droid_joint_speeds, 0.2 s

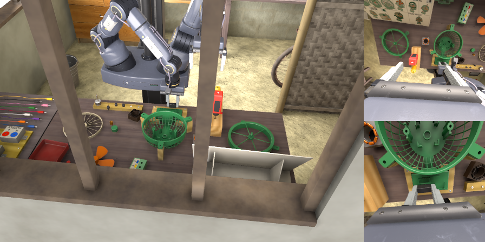R joints -53 62 4 95 -22 42 75, 296 173 102, 0 0 -100, 0 -100 0, 35. L joints 3 6 1 87 -20 87 -1, 407 324 401, 0 0 -100, 0 -100 0, 110. Torso joints 575. Base. Camera 1465 325 1085, -73 -7 -68, -10 99 1

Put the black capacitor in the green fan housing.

[0.00, 0.23, -0.07, -0.02, -0.04, -0.21, 0.03, 0.76, 0.00, 0.00, 0.00, 0.00, 0.00, 0.00, 0.00, 0.00, 0.000, 0.000, 0.000, 0.00]
